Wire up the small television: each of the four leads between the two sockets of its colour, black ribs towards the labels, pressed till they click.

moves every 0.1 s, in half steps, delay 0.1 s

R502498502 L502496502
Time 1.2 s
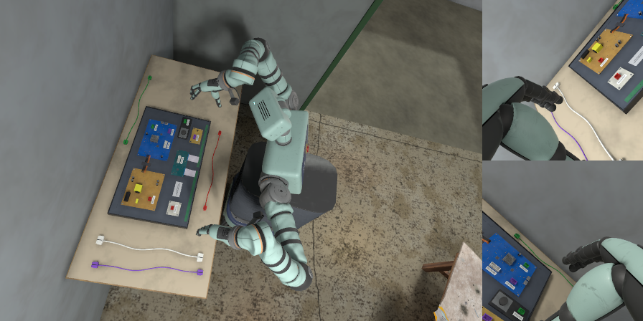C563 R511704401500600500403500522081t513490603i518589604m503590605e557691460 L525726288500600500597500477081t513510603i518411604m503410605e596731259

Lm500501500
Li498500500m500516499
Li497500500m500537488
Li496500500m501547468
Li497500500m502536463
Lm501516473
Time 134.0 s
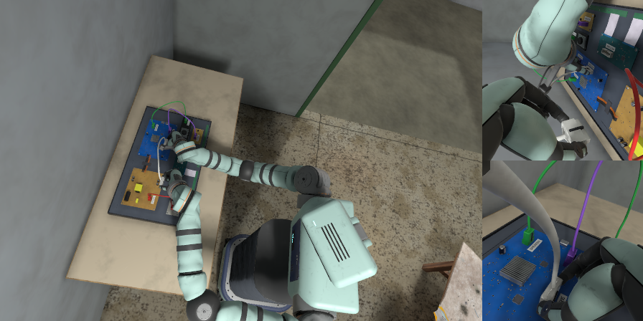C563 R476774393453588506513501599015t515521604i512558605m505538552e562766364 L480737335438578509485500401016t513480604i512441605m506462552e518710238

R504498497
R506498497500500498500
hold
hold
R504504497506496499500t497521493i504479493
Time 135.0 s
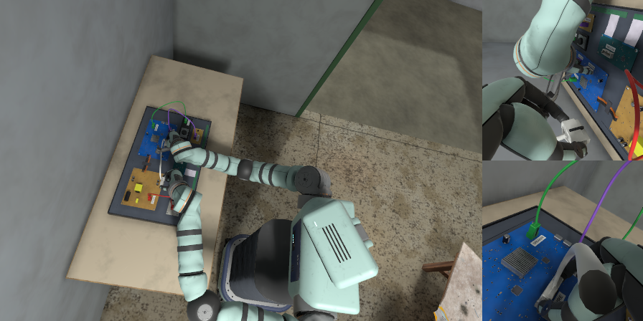C563 R476776392463593508505493600014t516521604i516559606m505538552e561764365 L480736334438578509485500401016t513480604i512441605m506462552e518710238

Rt499526491
hold
hold
R500504500
R502496500t497520494i498477492
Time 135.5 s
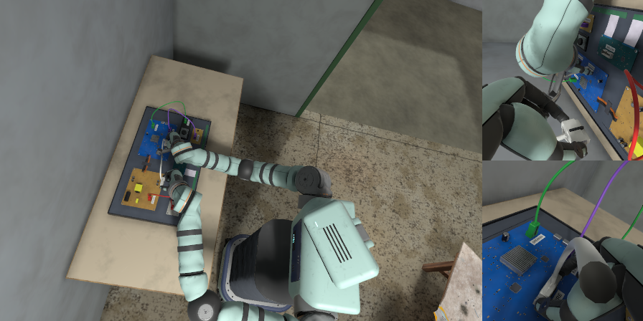C563 R476776392463593508504493600014t518521604i518559606m505538552e561764365 L480737334438578509485500401016t513480604i512441605m506462552e518710238

R502496498t499507499i499493499
R504494497502498500500t500499500i501501500
R514488496i502501500
R524476496t500499500i501501500
R539454494500498500500t500498500i501502500e510508500
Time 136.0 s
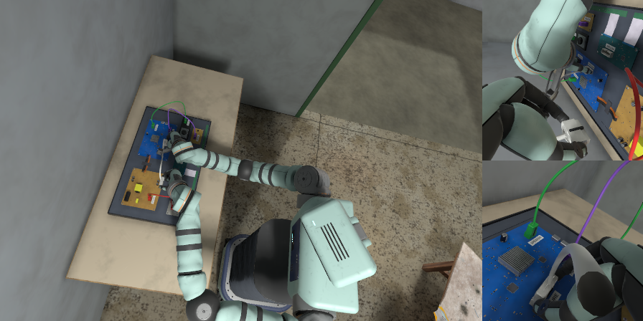C563 R478774392464593508503492600018t519519604i518561606m505538552e562765364 L480737335438578509485500401016t513480604i512441605m506462552e518710238

R554436493498496500500t499493500i500505500m500500501e510510496
R558424497496494501500t497493500i498505500m500499505e500508488 L506500497500500502500
R559416501496492499500t496495500i497503500e489500482 L506510499
R557410503494492499500t496498500i496501499m500500505e476490478 L511540504501502504500
R554408508494490499500t497499500m500500505e463478470 L520572509501502506500
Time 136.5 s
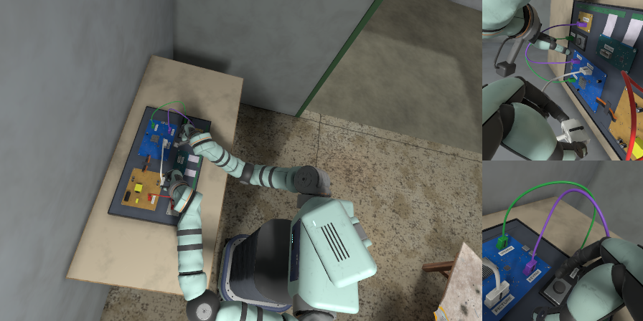C563 R492755392463593503498496600026t516513604i516566606m505537557e563768362 L480739335437577509485500401016t513480604i512441605m506462552e518711238

R551410512496490499500i498500499e451470457 L525586514501500506500
R549414514496490499500m500499503e444458454 L527586516499500506500
R541430518498492498500t499500500i499501500e452456469 L520570511
R533444519m500500501e463462484 L515550506t501486497i502514497
R523462517502498500500e477472498 L508530501
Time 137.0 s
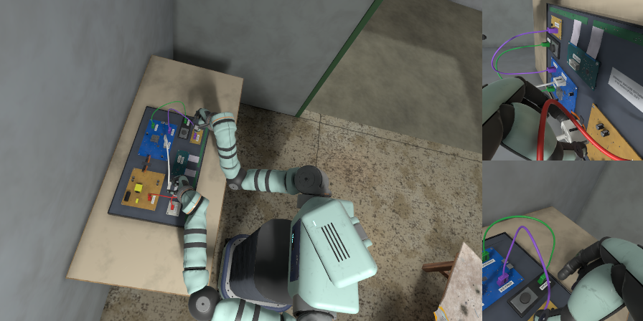C563 R505735396463593496489500599026t513512604i513566605m505536562e551759351 L486761339434574509485499401016t513480604i512441605m506462552e520723240

R514478514 L504514497
R507488507
hold
R502496498500500500500 L502496498
hold
B500499500
B500491500
